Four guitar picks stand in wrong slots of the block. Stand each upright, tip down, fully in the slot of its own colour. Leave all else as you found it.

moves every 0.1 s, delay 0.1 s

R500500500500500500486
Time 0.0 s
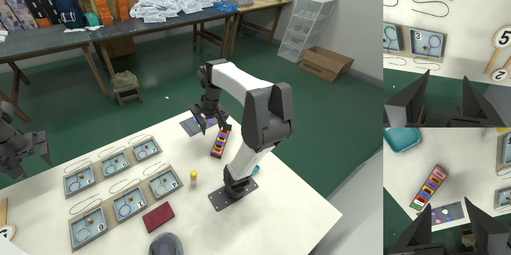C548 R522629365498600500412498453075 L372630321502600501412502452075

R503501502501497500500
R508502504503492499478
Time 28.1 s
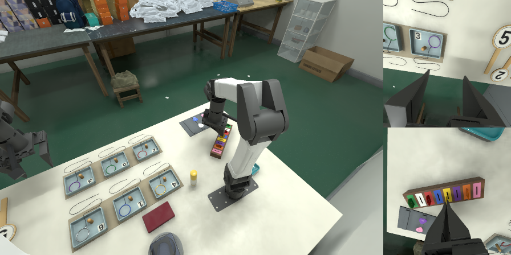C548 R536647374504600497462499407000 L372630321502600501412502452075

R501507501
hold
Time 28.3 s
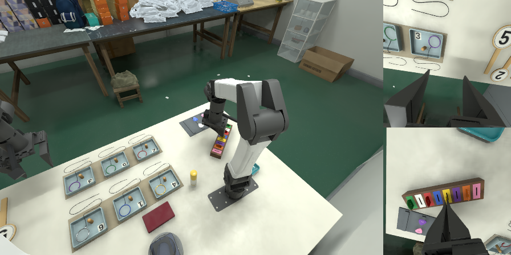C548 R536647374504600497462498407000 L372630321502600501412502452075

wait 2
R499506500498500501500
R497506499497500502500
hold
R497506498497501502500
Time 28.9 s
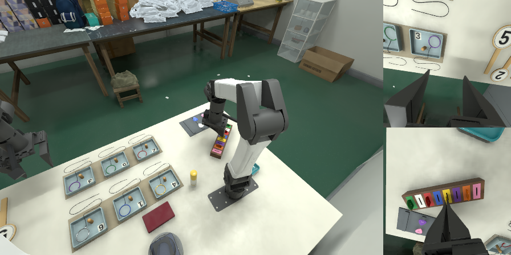C548 R536647374504600496462498407000 L372630321502600501412502452075

R498507498497501502500
R498509499496501501500
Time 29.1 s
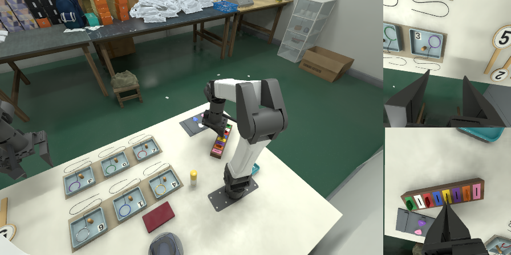C548 R536648374503600496462497407000 L372630321502600501412502452075

R500514500497501501500
R501519502499501500500
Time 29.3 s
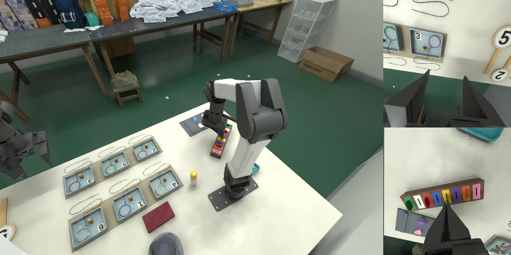C548 R536648374503600495462497408000 L372630321502600501412502452075

R501519501
R501518499499501501500
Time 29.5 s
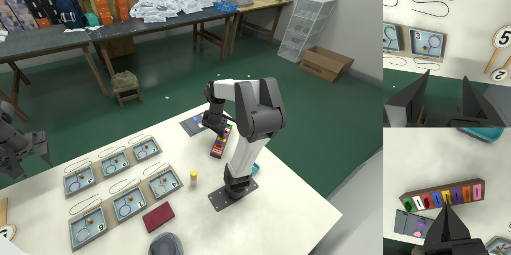C548 R536649374504600494462496408000 L372630321502600501412502452075

hold
hold
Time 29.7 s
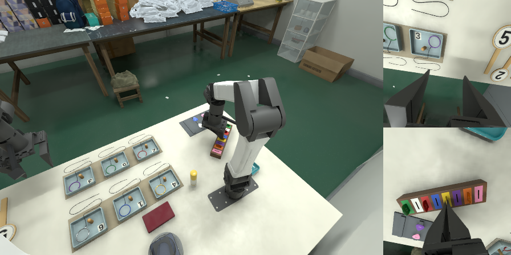C548 R536651374504600494462496408000 L372630321502600501412502452075

hold
R501510499499501500518
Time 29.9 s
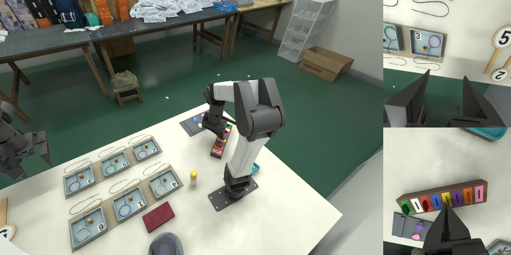C548 R536651374504600494462496408000 L372630321502600501412502452075

hold
R501509499
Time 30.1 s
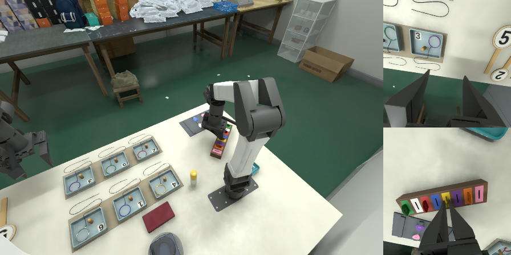C548 R536652374504600494462496408018 L372630321502600501412502452075

hold
R501507500499501501500
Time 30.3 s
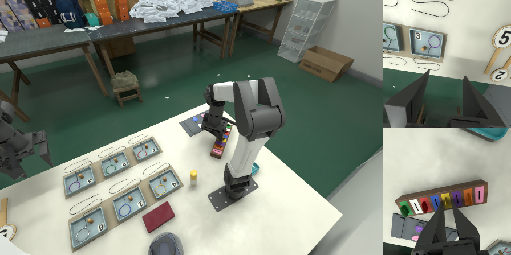C548 R536652374504600494462496408018 L372630321502600501412502452075

hold
hold
R503488495498501499500
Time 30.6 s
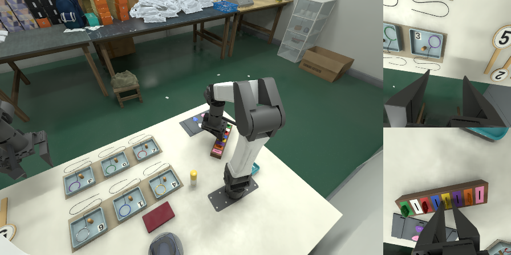C548 R536652374504600494462496408018 L372630321502600501412502452075

R504470491498501497504
R505453488497501496500
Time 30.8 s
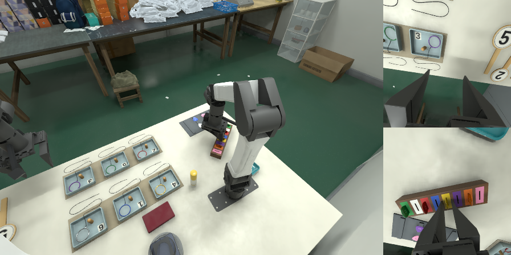C548 R536652373504600494461496408018 L372630321502600501412502452075

R504439489498500496532
R504434491
